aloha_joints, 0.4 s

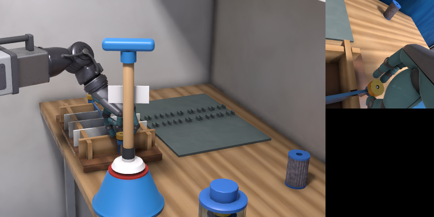R joints -22 89 64 -33 -70 66, 657 148 90, 2 1 -100, 80 -61 1, 33, tips 15 23 122, 24 71 123, 6 71 123, -8 31 75, -17 31 66. Torso joints 622. Base. Camera 329 -1124 683, 30 88 -37, 95 -32 2
[-0.376, 1.547, 0.064, -0.576, -1.217, 1.145, 0.35, 0.015, 0.023, 0.122, 0.024, 0.071, 0.123, 0.006, 0.071, 0.123, -0.008, 0.031, 0.075, -0.017, 0.031, 0.066, 0.622, 0.000, 0.000, 0.000]

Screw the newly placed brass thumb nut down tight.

[-0.212, 1.545, 0.032, -0.004, -0.903, 0.041, 0.30, 0.015, 0.026, 0.122, 0.024, 0.066, 0.123, 0.006, 0.069, 0.123, -0.008, 0.032, 0.078, -0.018, 0.033, 0.071, 0.622, 0.000, 0.000, 0.000]
